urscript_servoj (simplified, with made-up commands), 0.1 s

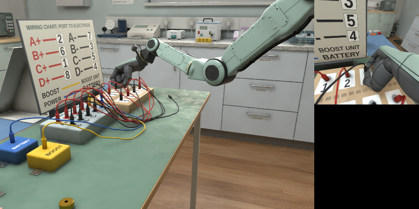R joints 26 40 67 26 -68 11, 812 -212 771, 23 48 -85, 88 -47 -3, 0, tips 18 43 129, 25 68 130, 8 54 76, -13 52 67. Torso joints 463. Base. Camera 235 881 1084, 31 -90 -30, -94 -33 1
servoj([0.4614, 0.6992, 1.1642, 0.4599, -1.1929, 0.2006])
rq_move(255)
set_thumb([0.018, 0.043, 0.129])
set_index([0.025, 0.068, 0.130])
set_middle([0.008, 0.054, 0.076])
set_ring([-0.013, 0.052, 0.067])
set_torso([0.463])
set_base([0.000, 0.000, 0.0000])

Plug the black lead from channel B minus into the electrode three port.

servoj([0.4601, 0.6975, 1.1749, 0.4555, -1.1985, 0.2038])
rq_move(251)
set_thumb([0.018, 0.041, 0.129])
set_index([0.024, 0.069, 0.130])
set_base([0.000, 0.000, 0.0004])
